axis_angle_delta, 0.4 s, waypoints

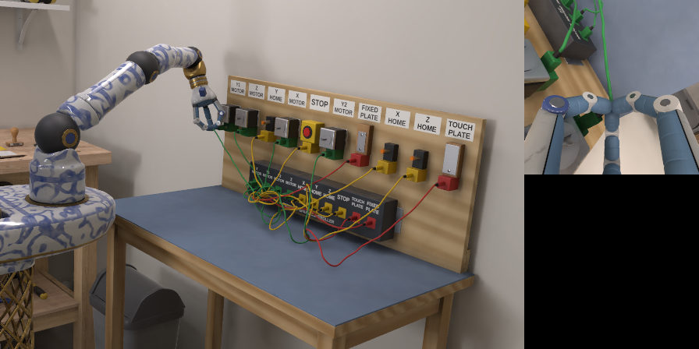R 657 118 217, 10 -43 -90, -39 81 -43, 1, tips 0 -9 132, 8 4 132, -8 5 133. Base. Camera -693 -1588 582, 66 71 -23, 74 -67 7

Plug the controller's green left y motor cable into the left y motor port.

position: 0.6 0.0 0.0; rotation: -0.28 -0.96 0.01 0.1; gripper: 0.0; thumb: 0.0 0.7 -0.5; index: -0.9 -0.5 -0.7; middle: 0.9 -0.6 -0.7
base: 0.0 0.0 0.0
